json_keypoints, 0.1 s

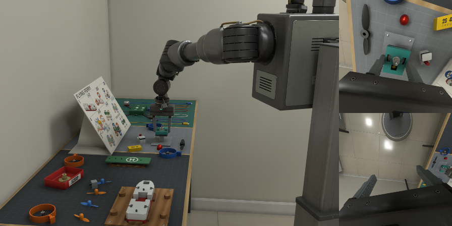R 369 -116 475, 0 0 -100, 0 100 0, 110. L 654 346 61, 0 0 -100, 36 93 0, 55. Camera -937 757 619, 92 -26 -28, -27 -96 0
{"right": {"points": [369.0, -115.8, 594.9, 369.0, -180.8, 474.9, 368.9, -50.8, 474.9]}, "left": {"points": [654.0, 346.1, 180.6, 667.5, 381.3, 60.6, 640.5, 310.8, 60.6]}}

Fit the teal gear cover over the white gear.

{"right": {"points": [369.2, -115.5, 595.1, 369.1, -180.5, 475.1, 369.1, -50.5, 475.1]}, "left": {"points": [654.0, 346.2, 179.5, 665.8, 376.8, 59.5, 642.4, 315.6, 59.5]}}
